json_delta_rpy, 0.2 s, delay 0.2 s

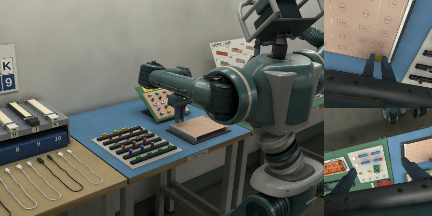R 311 -332 309, 0 0 -100, 0 100 0, 110. L 482 3 50, 0 0 -100, -1 100 0, 17. Base. Camera -688 1099 732, 71 -60 -37, -64 -77 3

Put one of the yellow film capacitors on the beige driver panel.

{"left": {"position": {"x": 0.1, "y": 0.5, "z": -1.8}, "grip": 0.14}}
